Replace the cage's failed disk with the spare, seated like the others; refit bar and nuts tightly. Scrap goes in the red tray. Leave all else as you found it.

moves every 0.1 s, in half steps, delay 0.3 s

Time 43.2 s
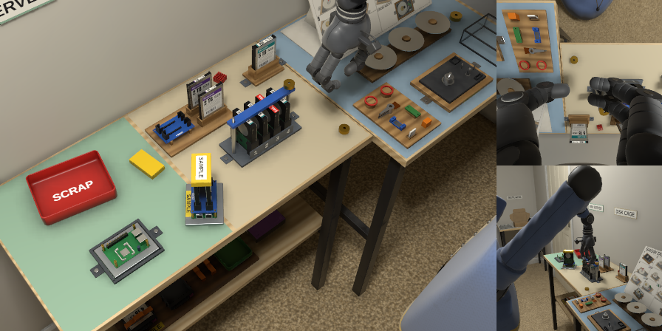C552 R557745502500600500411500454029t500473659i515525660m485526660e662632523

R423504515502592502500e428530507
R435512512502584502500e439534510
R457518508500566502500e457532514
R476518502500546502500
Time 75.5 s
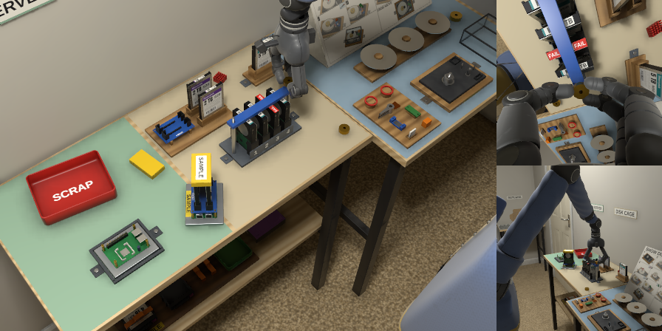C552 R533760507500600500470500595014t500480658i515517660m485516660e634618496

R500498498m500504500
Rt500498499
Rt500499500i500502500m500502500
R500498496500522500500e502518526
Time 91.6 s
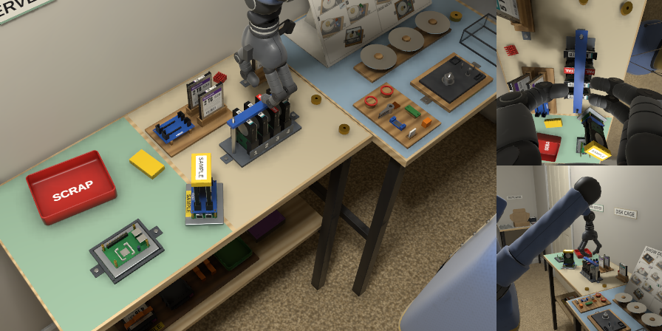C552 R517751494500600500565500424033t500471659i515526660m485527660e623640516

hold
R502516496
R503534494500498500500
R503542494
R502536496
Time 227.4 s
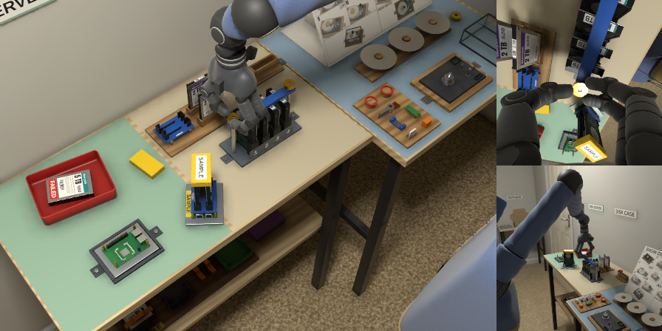C552 R500760481500600500580500441015t500480657i515518660m485517659e607631492

Rt500516492m500486494
R502498498500510500500t500515493i500485493m500487494
R502498498500550500500t500514493m500488494
R502500500500588500500e495530537
R502500498500606502500
R500500498502610502500m500487493
R500500496500610500500t500513493i500489493m500487493e492540539
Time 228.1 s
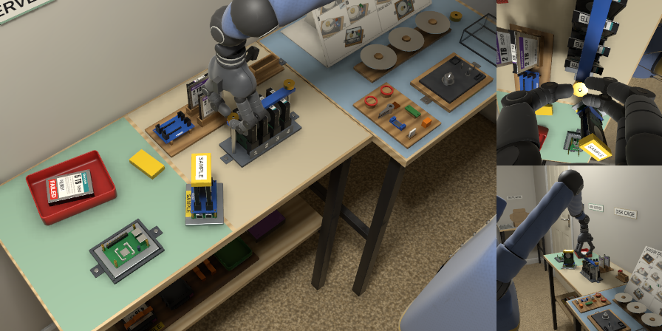C552 R501759481500600500565500424014t500480658i515517660m485517660e607634496

R500500496500604500500t500511495i500490494m500488494
R500500496500570500500i500491494
Rt500510495
Rm500488494
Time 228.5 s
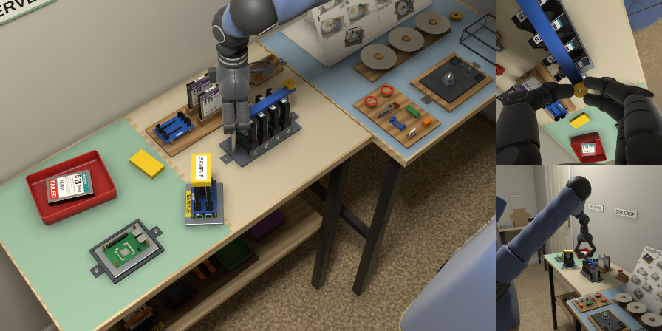C552 R501759481500600500492500400014t500481657i515516660m485518660e607641504

R500498496500500500500
hold
Rt500510496
hold
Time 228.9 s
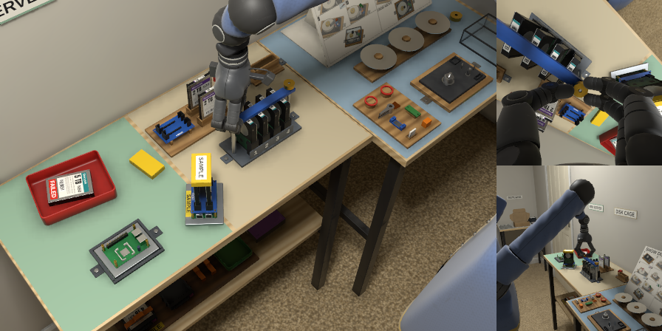C552 R501759481500600500473500404014t500480658i515516660m485518660e607642505

hold
Rt500507497i500494496m500491496
Rt500503499i500498499m500497499
Rt500499500i500501500m500501500
Rt500498500i500502500m500502500
Rt500497500i500503500m500503500
hold
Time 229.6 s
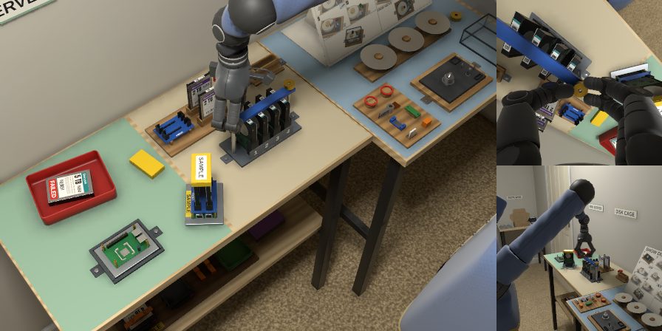C552 R501759481500600500473500404014t500480658i515516660m485518660e607642505

hold
hold
hold
R500498498t500501501i500503500
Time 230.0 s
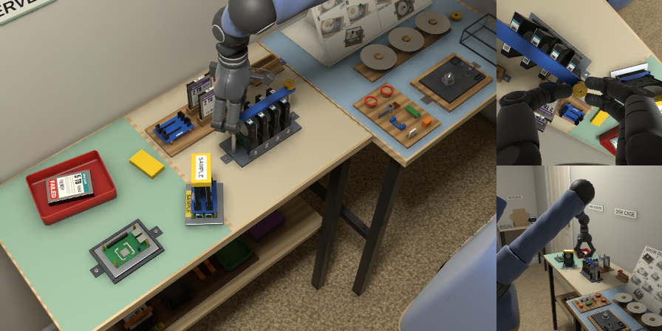C552 R501759481500600500473500404020t500478658i515520660m485521661e607642505

Rt500500501
Ri500502500
R500498498
R500494498t500496500i500504500m500504500
R500470498500494500500t500488500i500512500m500512500
R502442496502484500500t500485506i500520510m500520510
R510416495505464508500t500481515i500524517m500523517
R518404494510442517500t500483516m500517514e571432481
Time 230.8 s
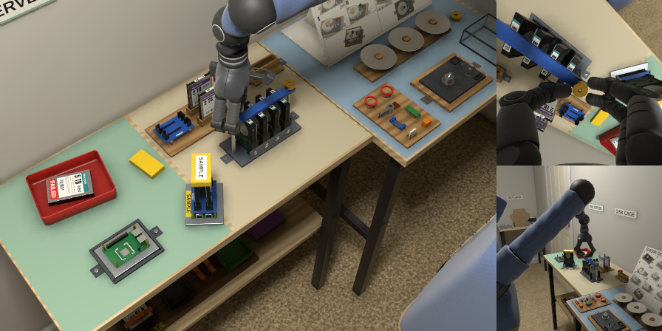C552 R501757481500600500474500403030t500473659i515526661m485526661e608641505

R528410497516438525500i500509507m500509507
R534426495521446530500t500495504
R538442494523454534500
R540452494525460536500t500498499
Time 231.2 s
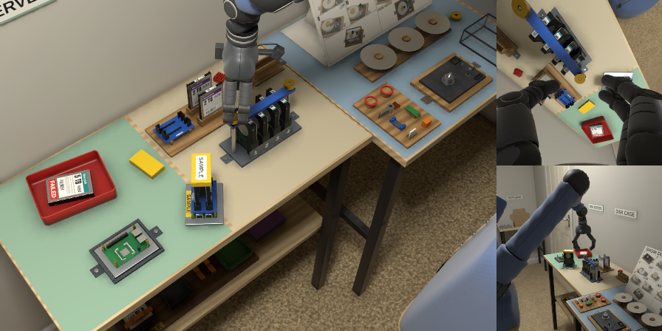C552 R504739481488599505509506401076t500451676i515550677m485550677e621628501

R539458492528464538500t500499500e611476522
R539462492528468538500t500499500e604480518
R539466492529472535500e594486515
R539470492531474535500e584492516
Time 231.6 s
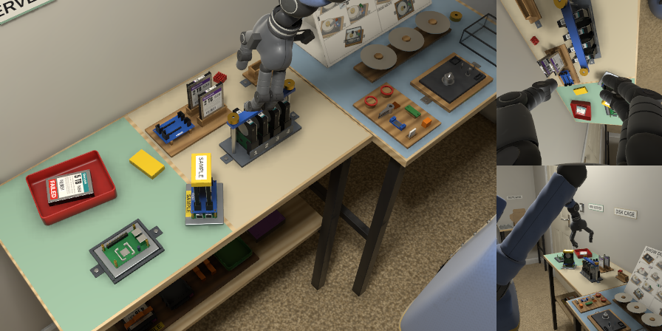C552 R512729481460590515534530411080t500448676i515551678m485551678e645620505

R537474492533476533500e576496513
R535474493531480531500e565498512
R528480495525486526500e547502512
R520484496520490518500
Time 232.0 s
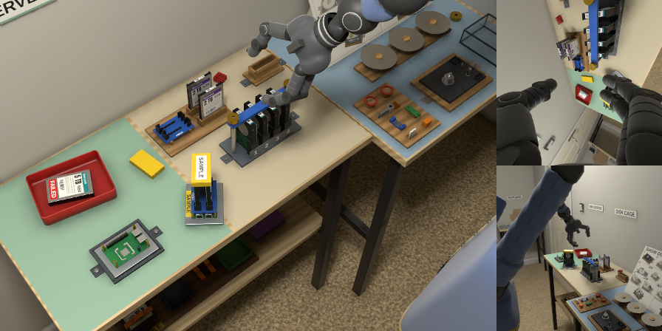C552 R520722480435572524538558428080t500448676i515551678m485551678e663617507

R508492497511494509500
R502496496
hold
hold
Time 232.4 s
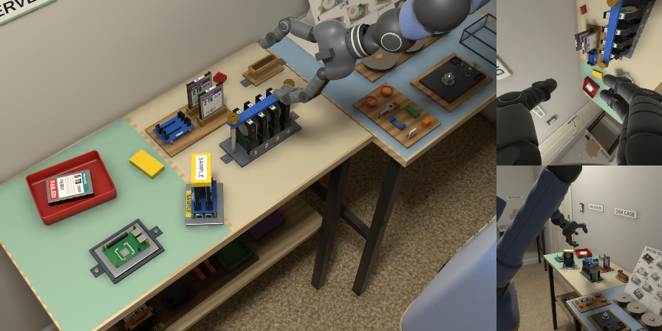C552 R524718480423558527534573441080t500448676i515551678m485551678e670616508

hold
hold
hold
hold
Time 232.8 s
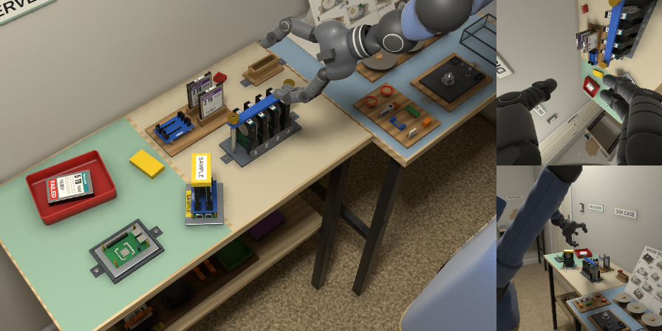C552 R524718480423558527534573441080t500448676i515551678m485551678e670617508

hold
hold
hold
hold
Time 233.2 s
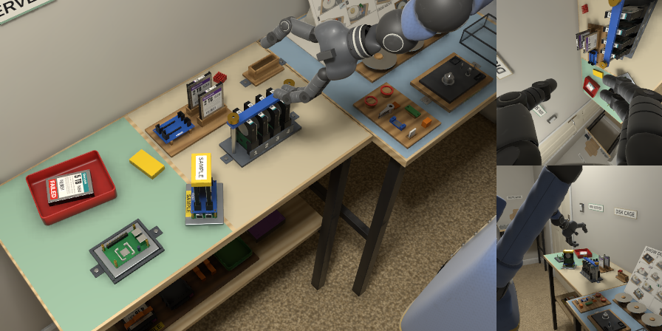C552 R524718480423558527534573441080t500448676i515551678m485551678e670617508

done
